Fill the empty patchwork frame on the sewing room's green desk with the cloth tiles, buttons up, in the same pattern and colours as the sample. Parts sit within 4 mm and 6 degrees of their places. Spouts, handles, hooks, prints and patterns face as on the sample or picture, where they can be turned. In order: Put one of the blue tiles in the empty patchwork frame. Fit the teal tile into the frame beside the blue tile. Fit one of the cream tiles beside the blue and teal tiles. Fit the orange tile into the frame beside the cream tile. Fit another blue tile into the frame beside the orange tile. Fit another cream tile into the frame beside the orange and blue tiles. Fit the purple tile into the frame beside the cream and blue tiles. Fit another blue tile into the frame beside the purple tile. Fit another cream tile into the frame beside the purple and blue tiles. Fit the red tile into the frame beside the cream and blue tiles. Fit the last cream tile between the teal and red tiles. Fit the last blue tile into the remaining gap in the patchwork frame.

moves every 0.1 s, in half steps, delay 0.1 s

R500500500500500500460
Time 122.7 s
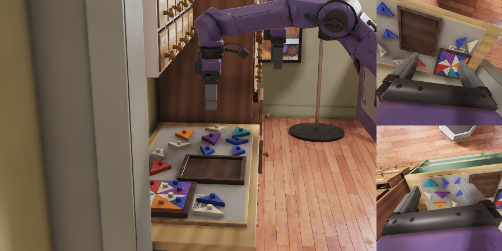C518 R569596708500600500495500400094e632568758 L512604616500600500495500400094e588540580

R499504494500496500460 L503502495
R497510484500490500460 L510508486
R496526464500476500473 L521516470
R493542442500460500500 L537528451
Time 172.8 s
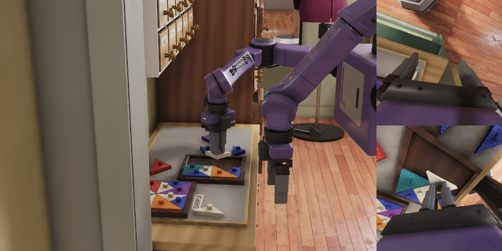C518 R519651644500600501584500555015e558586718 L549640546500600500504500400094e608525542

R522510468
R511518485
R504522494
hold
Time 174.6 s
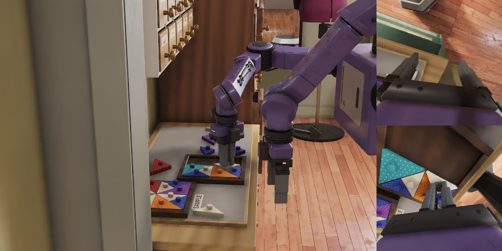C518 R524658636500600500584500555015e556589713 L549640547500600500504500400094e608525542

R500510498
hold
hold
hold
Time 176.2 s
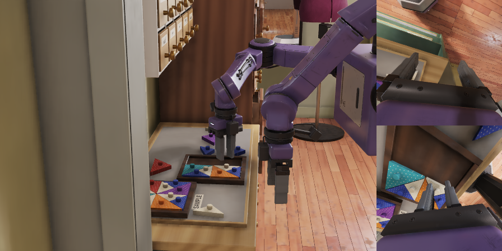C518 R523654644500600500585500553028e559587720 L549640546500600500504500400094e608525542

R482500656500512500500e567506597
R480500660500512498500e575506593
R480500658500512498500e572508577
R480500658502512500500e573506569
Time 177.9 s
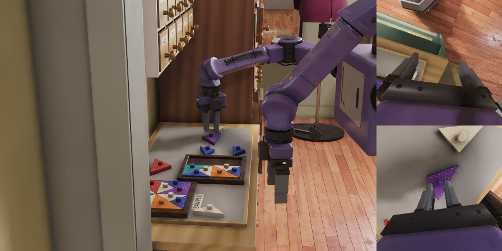C518 R514656715500600500593500536028e588590752 L549640547500600500504500400094e608525542

R498528500
R500518500
hold
hold
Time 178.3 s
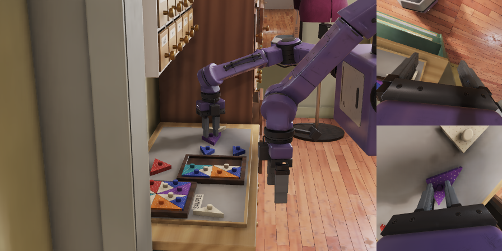C518 R513662715500600500593500536028e587592751 L549640547500600500504500400094e608525542

R500500500500500500485
hold
hold
hold
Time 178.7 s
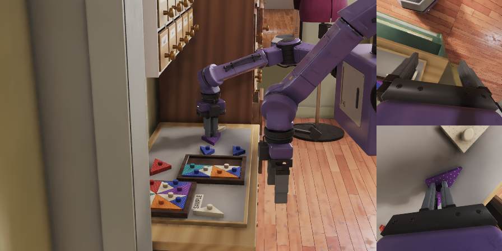C518 R513662715500600500593500536014e587592751 L549640547500600500504500400094e608525542

hold
hold
R500482500
R502464500
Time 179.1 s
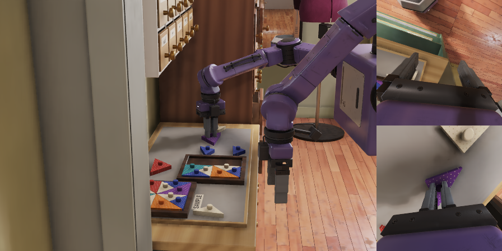C518 R513662715500600500593500536015e587592751 L549640547500600500504500400094e608525542

R502450494500492500500
R505450482500482500500
R509454463500462500500
R512462445500444500500e487496493
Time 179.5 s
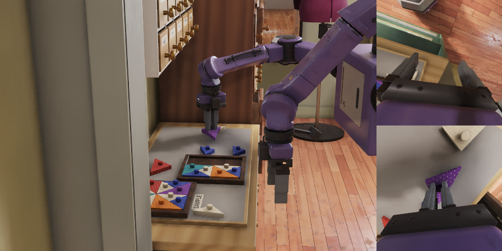C518 R514654713500600500591500542015e588590751 L549640547500600500504500400094e608525542

R519476426500424498500e481504489
R522490412500408498500
R523498402500398500500
R525500400500394500500
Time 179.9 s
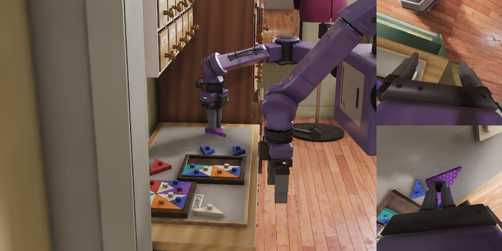C518 R517650700500600500561500579015e585589750 L549640547500600500504500400094e608525542

R524500398500394500500
R524500398500394500500e458510469
R524500398500394500500e455512463
R525500400500394498500e455518457
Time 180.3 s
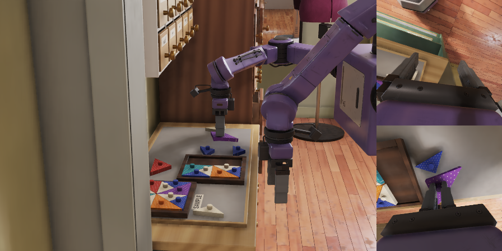C518 R521650681500600501499499600015e578590745 L549640547500600500504500400094e608525542

R525500400500396498500
R525500400498396498500
R523500400498396500500
R523500404498400500500e458518445
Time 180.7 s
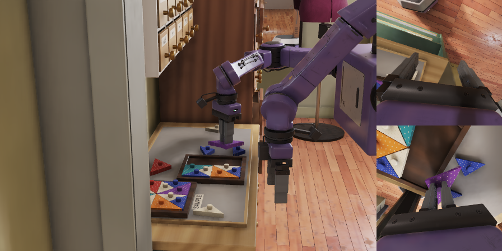C518 R526650663500600501439500579015e570592737 L549640547500600500504500400094e608525542

R520500418500412500500e464522449
R517500435500430500500
R511504455500452500500
R506510473498470500500
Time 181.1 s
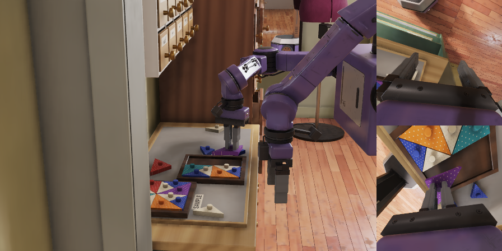C518 R529650649500600501407500538015e563595727 L549640547500600500504500400094e608525542

R503516488
R502520496
R500516500
R500510500
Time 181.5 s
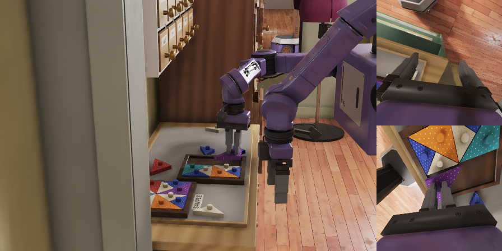C518 R530653647500600500404500529015e561597725 L549640547500600500504500400094e608525542

R500502500500500500500
hold
hold
R500502500
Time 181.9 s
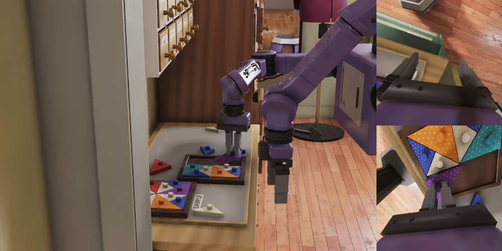C518 R530653647500600500404500529015e562598725 L549640547500600500504500400094e608525542

R500506500502500500500
R500512500
R502514500
R502514500
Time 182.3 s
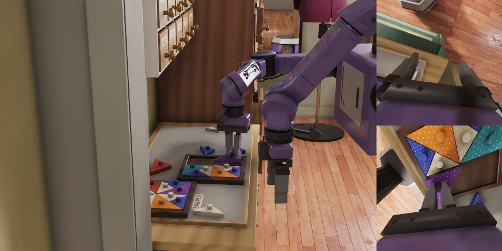C518 R530655647500600501404500529015e561598724 L549640547500600500504500400094e608525542

R500512500
R500512500
R500512500
R500514500
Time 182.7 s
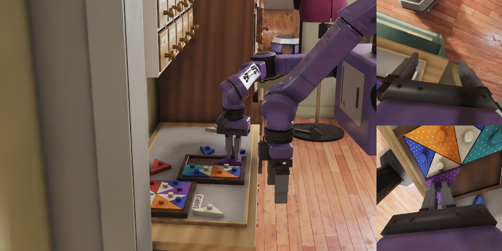C518 R530657647500600501404500529015e561599724 L549640547500600500504500400094e608525542

R500514500e500512496
R500514500e500512496
R502512500e500512496
R502510500
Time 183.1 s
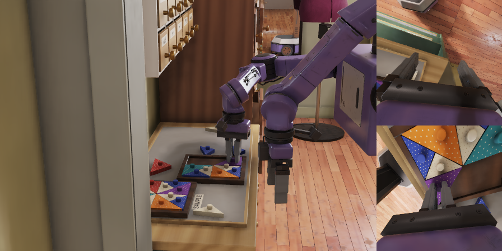C518 R530659647500600501404500529015e562601724 L549640547500600500504500400094e608525542

hold
R500502500
hold
hold
R500500500502500500507
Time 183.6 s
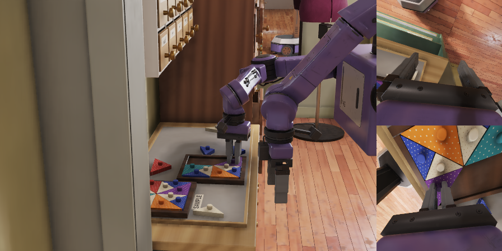C518 R530660647500600501404500529015e562602724 L549640547500600500504500400094e608525542

R500498500
R500496500
R500492500
R500482500
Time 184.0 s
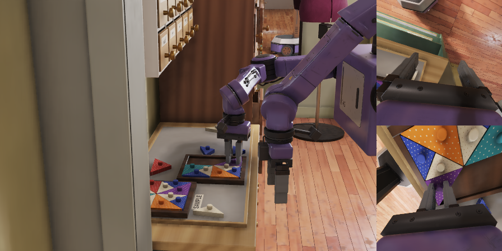C518 R530660646500600502404500529022e561601724 L549640547500600500504500400094e608525542

R500474504500502500500
R503472518500510500500
R507476542500522500506
R514484583498544500500e548486573
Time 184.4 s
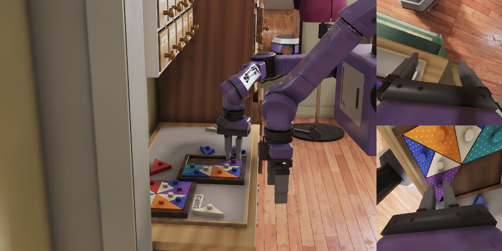C518 R530656647500600501405500531022e562599725 L549640547500600500504500400094e608525542

R521494619498564500500e573490597
R524498639498572500500e590490602
R526502634500570500500e595488593
R520508603500554500500
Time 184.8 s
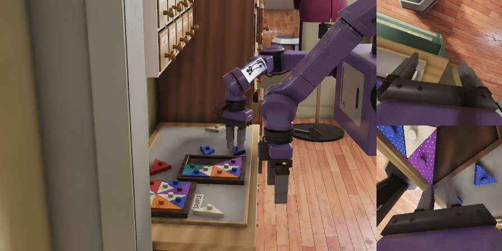C518 R533654665500600500420500560028e573596739 L549640547500600500504500400094e608525542

R513512565500536498500
R506508532502518498500
hold
R500502502502502500500
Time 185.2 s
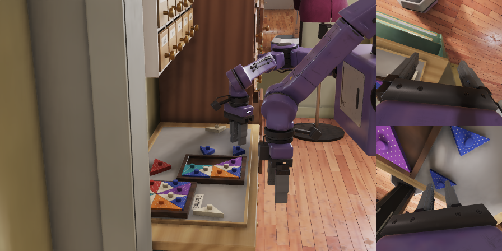C518 R536656680500600500438500579028e583595749 L549640547500600500504500400094e608525542

hold
R500500500
R500502500
R500514502
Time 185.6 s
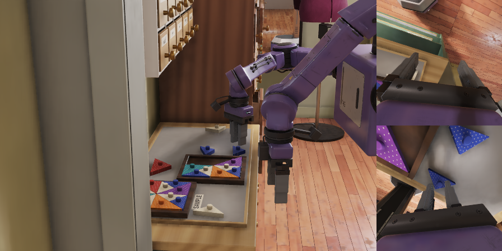C518 R536656680501600501439500579028e583595749 L549640547500600500504500400094e608525542

R500528502498500502500
R500532502
R500528500
hold
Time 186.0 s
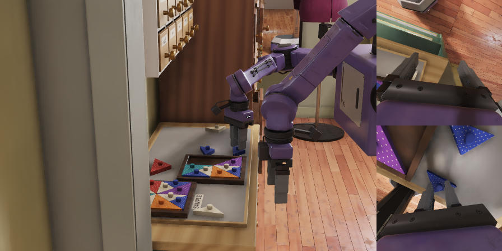C518 R536660680500600500439500579028e584597749 L549640547500600500504500400094e608525542

hold
hold
R500500500500500500486
hold
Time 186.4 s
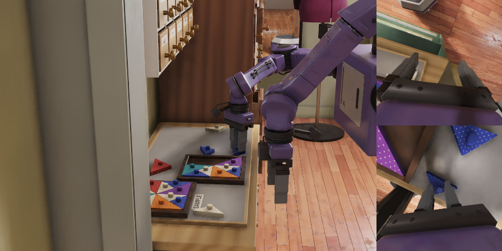C518 R536662680500600500439500579028e584597749 L549640547500600500504500400094e608525542

hold
R500500500500500500497
hold
hold
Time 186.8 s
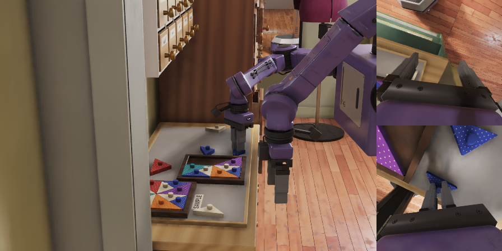C518 R536662680500600500439500579015e584597749 L549640547500600500504500400094e608525542

R500484500500500500508
R500466500
R500452496500508500500
R497450492500516500500
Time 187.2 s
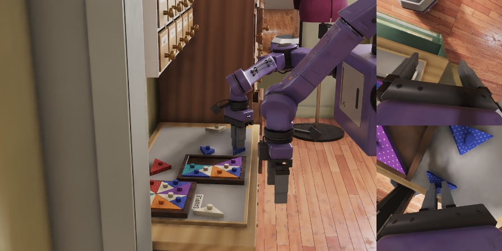C518 R536658680499600500439500579015e584596749 L549640547500600500504500400094e608525542

R493462484500534500500
R488476477500550500500e479492486
R486490467500570500500e468494476
R483496459500582500500e464494473
